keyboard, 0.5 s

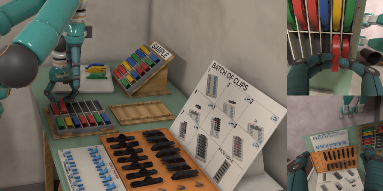R -166 432 1132, 0 100 0, -20 0 98, 126, tips 0 -75 146, 12 74 147, -12 74 147. L -270 692 1502, 0 100 0, -95 0 -32, 12, tips 0 16 130, 12 -13 131, -12 -13 131. Base. Camera 1545, 2 40 92, 100 -5 0

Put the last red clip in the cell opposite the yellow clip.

L> f13 x12
